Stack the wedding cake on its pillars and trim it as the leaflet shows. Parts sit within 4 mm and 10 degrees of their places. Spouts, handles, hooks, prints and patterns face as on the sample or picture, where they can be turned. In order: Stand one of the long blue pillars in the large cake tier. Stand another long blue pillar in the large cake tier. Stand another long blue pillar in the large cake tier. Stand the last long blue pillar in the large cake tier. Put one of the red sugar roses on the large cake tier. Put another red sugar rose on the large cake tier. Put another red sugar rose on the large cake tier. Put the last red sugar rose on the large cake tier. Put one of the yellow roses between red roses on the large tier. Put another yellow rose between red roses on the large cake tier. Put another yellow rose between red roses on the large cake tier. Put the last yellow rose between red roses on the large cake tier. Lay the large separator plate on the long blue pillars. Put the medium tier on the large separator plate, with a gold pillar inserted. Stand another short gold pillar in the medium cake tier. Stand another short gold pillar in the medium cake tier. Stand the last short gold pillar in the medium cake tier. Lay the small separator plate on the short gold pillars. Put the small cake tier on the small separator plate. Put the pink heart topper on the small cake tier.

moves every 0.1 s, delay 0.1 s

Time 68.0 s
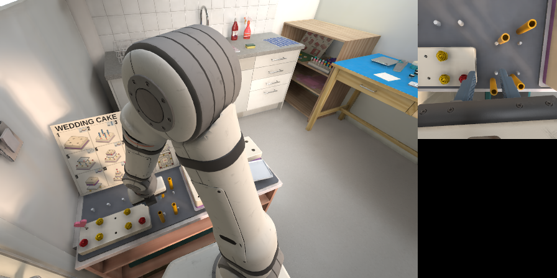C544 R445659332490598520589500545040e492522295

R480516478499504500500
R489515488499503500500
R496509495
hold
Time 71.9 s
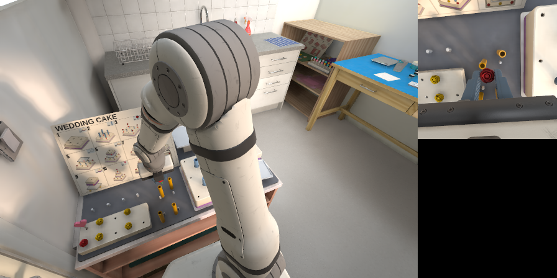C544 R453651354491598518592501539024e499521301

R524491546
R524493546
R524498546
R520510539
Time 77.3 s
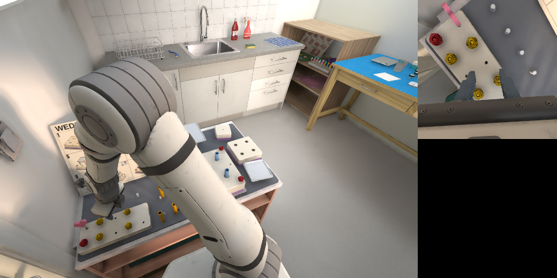C544 R408664321478597502506500600040e471532297

R465505462499483499500
R468504465499485500500
R476503474500489500500
R484502483500493500500
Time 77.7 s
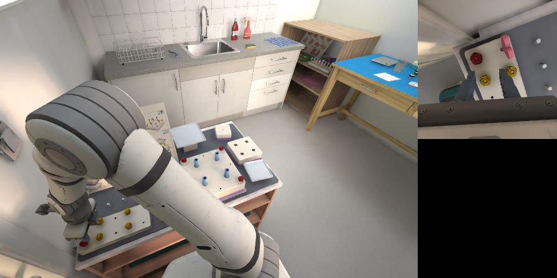C544 R395666307479598497484500599040e464536293

R492501492
R498500498500499500500
hold
hold
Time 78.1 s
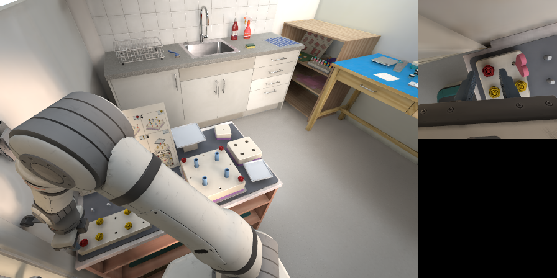C544 R391666302480598496477500597040e461538291

R500506500
R500512501
R500515501
R500516501
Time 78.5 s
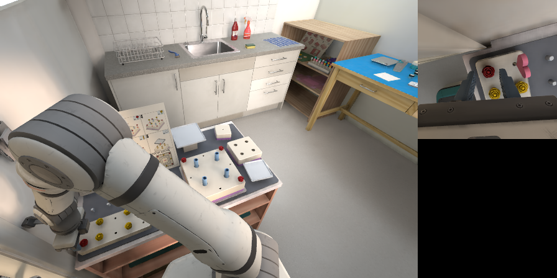C544 R390669302480598496477500597040e459539291

R500515500
R500512500
R500507500
hold
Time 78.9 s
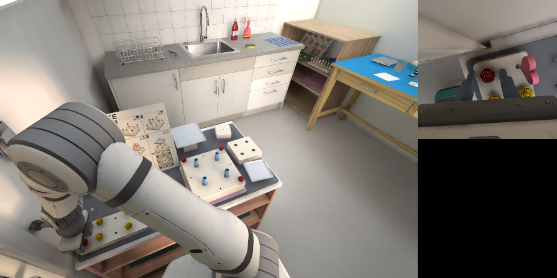C544 R391675302480598496477500597040e456542292

hold
R500499500500500500482
hold
hold
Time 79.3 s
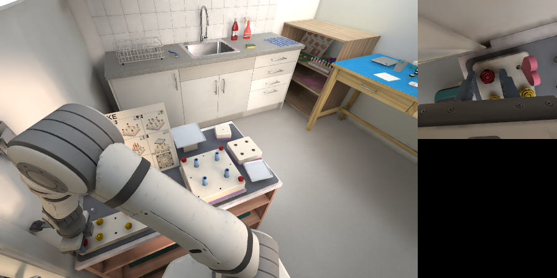C544 R390676302480598496477500597035e455543292

hold
R500500500500500500496
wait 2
R501491500
R501480500
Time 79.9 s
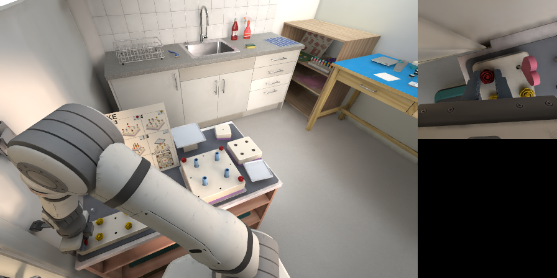C544 R390676302480598496477500597023e456542292

R504470501500499500500
R510465504500497500500
R525468510500496500500
R540476516500495500500
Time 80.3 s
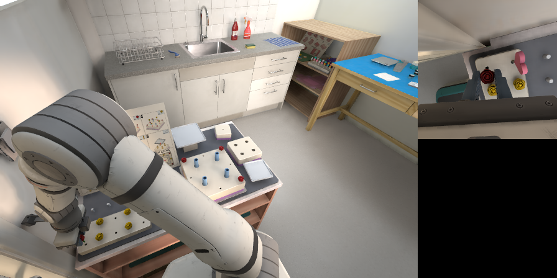C544 R393664303480598495475500597023e463536291

R547484519500495500500
R549490520500495499500
R550494520500495499500
R550496520500496499500
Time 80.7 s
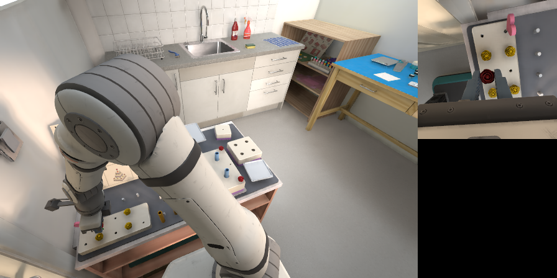C544 R414656312480598493467500594023e482525294

R550496520500496500500
R551495520500495500500
R551495521500495499500
R550496521501496499500
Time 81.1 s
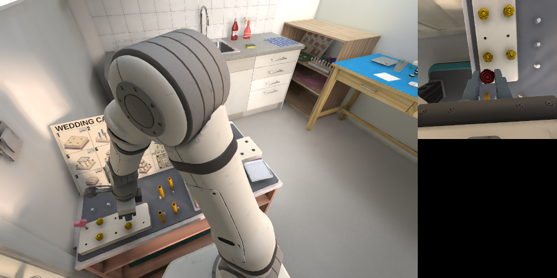C544 R433654320480598492462500592023e492522295

R550496521501496499500
R551495520500495499500
R551495520500495499500
R550496521501496499500
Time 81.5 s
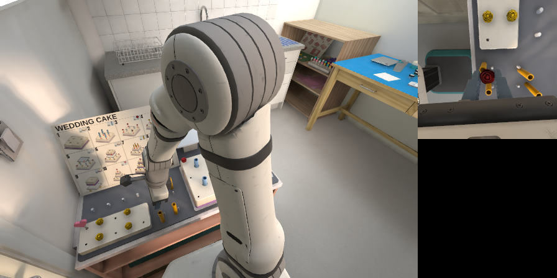C544 R458651330481598490455500589023e507518295

R551497521501496499500
R551498521500495499500
R547503520500495499500
R541509517501496499500
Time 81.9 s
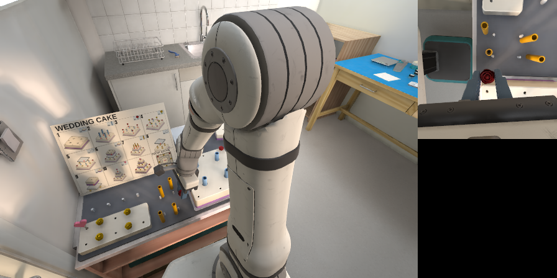C544 R477650337481598490449500586023e513517295

R525515511501497499500
R509517505
R500512501
hold
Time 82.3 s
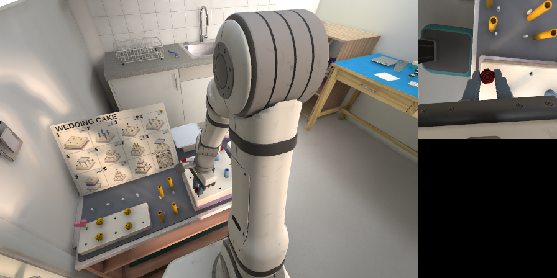C544 R489656342482598489446499584023e514519302

hold
hold
R500505501499500503500
R500510501500500505500
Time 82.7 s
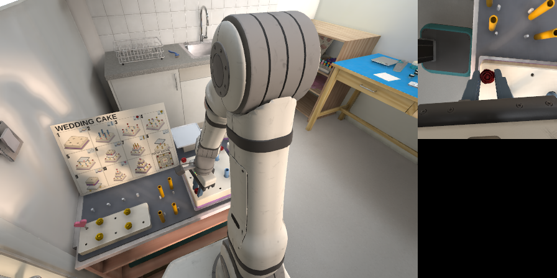C544 R489657342483598489446499584023e514519303

R500510501500500504500
R500508500
R500510500
R500512500
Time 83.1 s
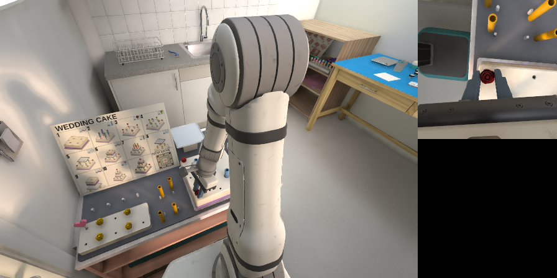C544 R489661342478597489446497584023e514521308

R500512500
R500511500
R500507500
R500505500
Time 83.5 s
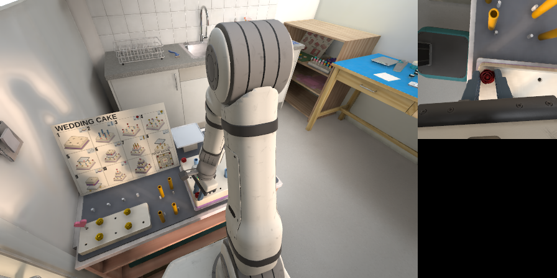C544 R489665342477597489446497584024e512523314

hold
hold
R499502500
R499500501500500500516
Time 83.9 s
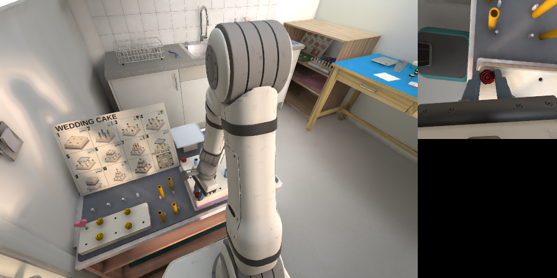C544 R489665342477597489446497584023e512523314

hold
hold
hold
hold
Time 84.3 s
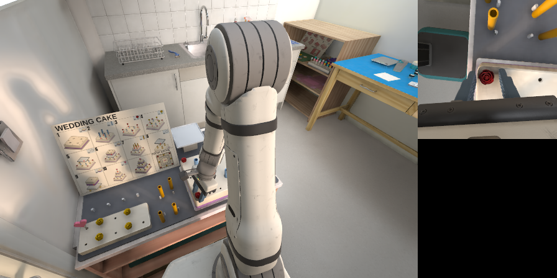C544 R489665342477597489446497584039e512523314

hold
R500492499
R498484499
R490479498500502500500
R479479496500504499500
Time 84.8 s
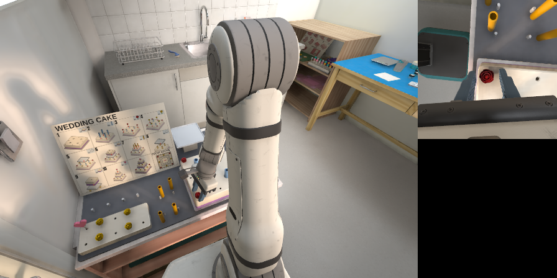C544 R488661342477597489446497584039e513520307

R465487494500506499500
R455496492500507499500
R451502492499507499500
R450504492499506500500
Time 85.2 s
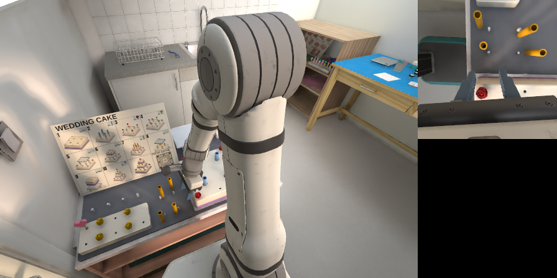C544 R472656339478597491454498589039e507520303

R451504492500506500500
R451504492500506500500
R451504492499506500500
R451505492499506500500
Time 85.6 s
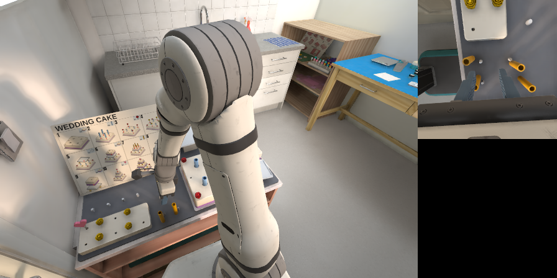C544 R453658336479597493461498592039e498522303

R451506492500507500500
R451507492500507499500
R455509492500506499500
R461511493499506500500
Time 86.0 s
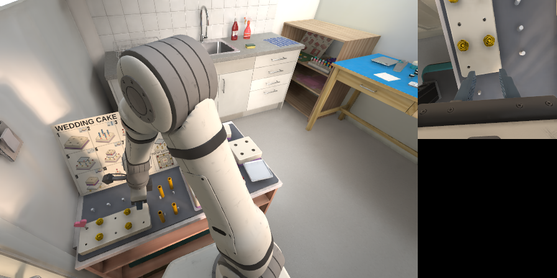C544 R432661332480598494470499595039e486526304

R474512496499505500500
R486512498500503500500
R494507499
R498502500
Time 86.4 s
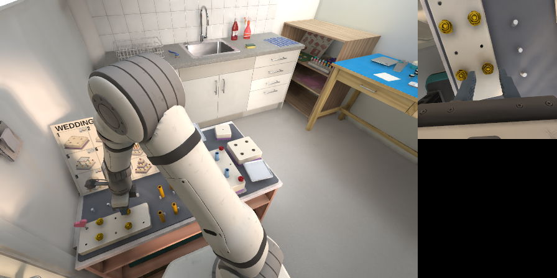C544 R420666330480598495477500597039e476531305

hold
hold
R501506500
R501511500
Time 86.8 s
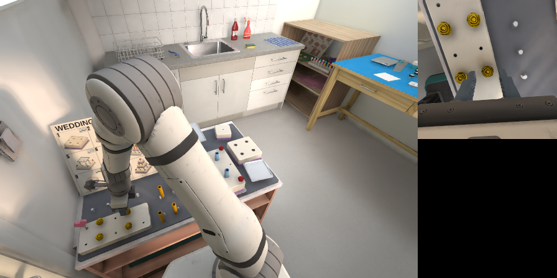C544 R419666330480598495477500597039e475532305

R501515501
R500517501
R500515500
R500511500
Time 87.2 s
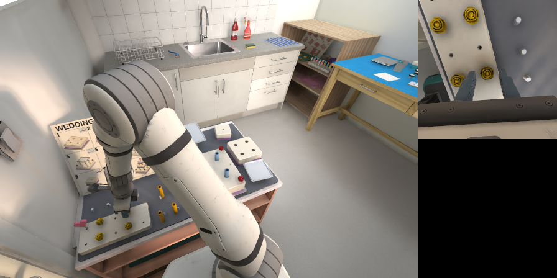C544 R419673330480598495477500597039e472535308

R501506500
hold
R500500500
R500500499500500500482
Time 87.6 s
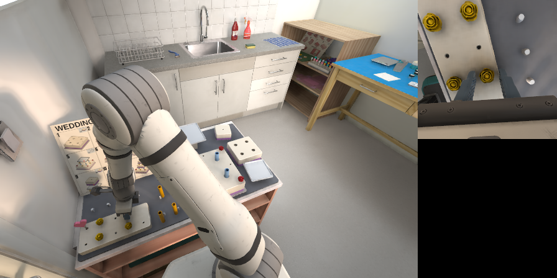C544 R420676330480598495477500597039e470537309

hold
R500500500
hold
hold
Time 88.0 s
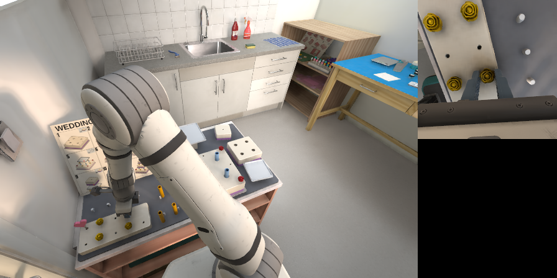C544 R419676330480598495477500597024e470537309

hold
R500500500500500500497
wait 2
R500490500
R501480501500501500500
R504470502500504500500
R509466505500508500500
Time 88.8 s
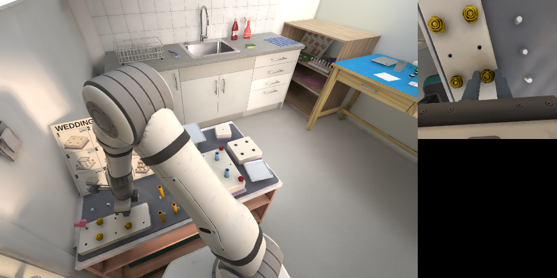C544 R420670331480598495478500598024e475532306

R523469512500512500500
R538476518500515500500
R545484523500516500500
R547491524500516500500
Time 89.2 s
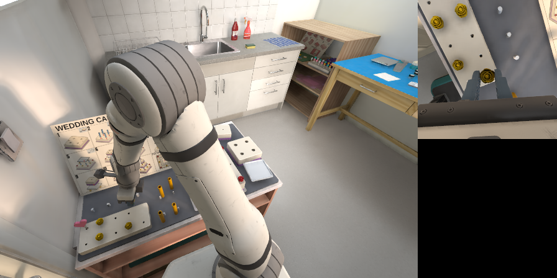C544 R432658337479598499498500600024e489525303

R548495525500515500500
R549496525500514499500
R549496525500514499500
R549496524500515499500
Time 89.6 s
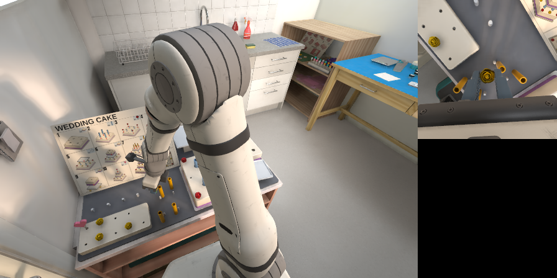C544 R450655346479598503517500599024e498522304

R549496524500515499500
R549496525500515500500
R549496525500515500500
R550496525500515499500
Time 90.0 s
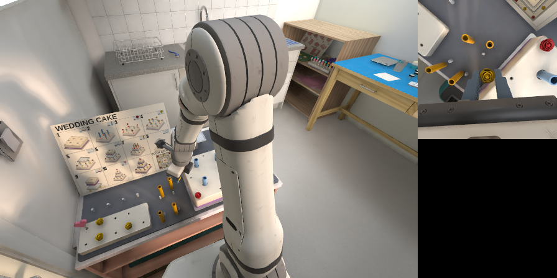C544 R471653357480598507539501592024e508520304

R550496525501514499500
R549496525501514499500
R549496525500515499500
R550497525500515499500
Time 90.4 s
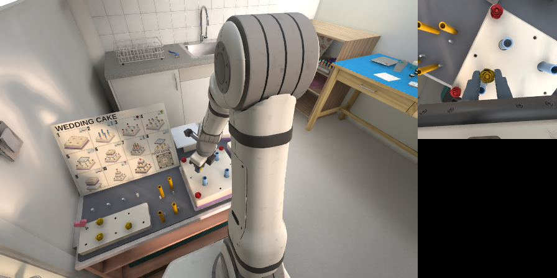C544 R492651368482598512558501581024e516520306

R550497525500514499500
R549498525500515499500
R546504523500515499500
R540510520500514499500
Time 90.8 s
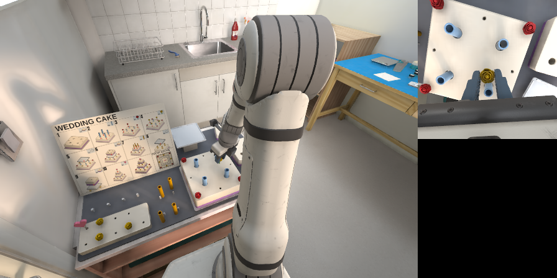C544 R516650380486598515577501564024e524521312

R524515513500510500500
R509517505
R501512501501501499500
hold
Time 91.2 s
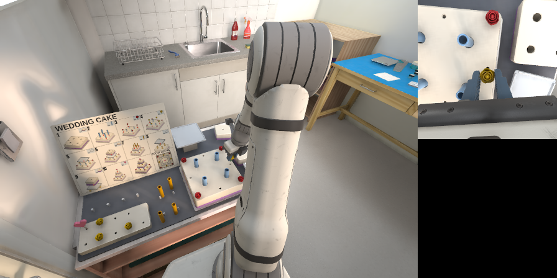C544 R525656384488598517583501555024e527524318

hold
hold
R499504502504500500500
R499509503507500500500
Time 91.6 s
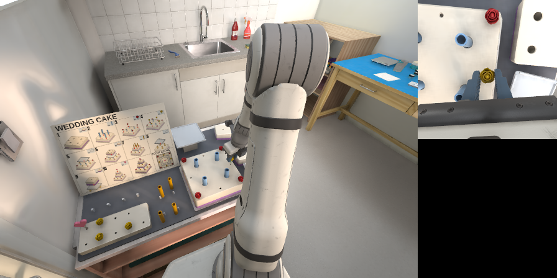C544 R525657384489598518584499555024e526524318

R500509501505500500500
R501507501
R500507500
R500508500
